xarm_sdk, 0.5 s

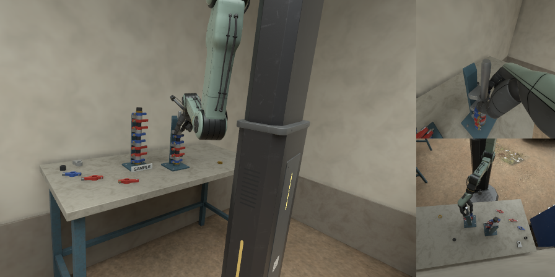R 528 -345 954, 51 6 -86, 14 -99 1, 14, tips 22 34 149, 21 80 150, 8 54 75, -13 52 68. Base. Camera -320 626 1205, 54 -81 -21, -82 -57 9
arm.set_servo_cartesian([528.1, -344.6, 953.7, 179.1, -31.0, 8.4])
arm.set_gripper_position(106)
arm.move_thumb(21.8, 33.7, 148.5)
arm.move_index(21.0, 80.3, 150.2)
arm.move_middle(8.4, 54.0, 75.4)
arm.move_ring(-13.4, 52.1, 67.7)
base.move(0.0, 0.0, 0.0)

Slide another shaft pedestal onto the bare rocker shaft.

arm.set_servo_cartesian([528.2, -344.8, 954.0, 179.1, -31.0, 8.4])
arm.set_gripper_position(140)
arm.move_thumb(21.2, 29.9, 148.7)
arm.move_index(21.9, 84.0, 150.4)
arm.move_middle(8.3, 54.1, 75.3)
arm.move_ring(-13.4, 52.2, 67.7)
